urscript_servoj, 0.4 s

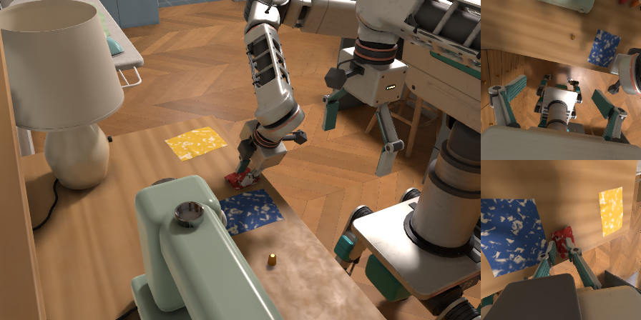R joints 109 18 -113 94 -131 116 -147, 572 -203 806, 4 -46 -89, 4 -89 46, 24. L joints 126 21 -93 100 -102 113 -138, 496 68 1029, 0 0 -100, 0 -100 0, 144. Torso joints 202. Camera 979 562 1483, -37 -72 -59, -90 44 3
servoj([1.9014, 0.3196, -1.9779, 1.6431, -2.2904, 2.0257, -2.5727]) # right
rq_move(212) # right
servoj([2.1996, 0.3717, -1.6178, 1.7506, -1.7825, 1.9682, -2.4066]) # left
rq_move(0) # left
set_torso([0.202])

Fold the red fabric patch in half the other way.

servoj([1.8916, 0.5438, -1.7802, 1.7391, -2.1771, 1.9248, -2.6358]) # right
servoj([2.2027, 0.3735, -1.6164, 1.7523, -1.7819, 1.9695, -2.4066]) # left
set_torso([0.201])
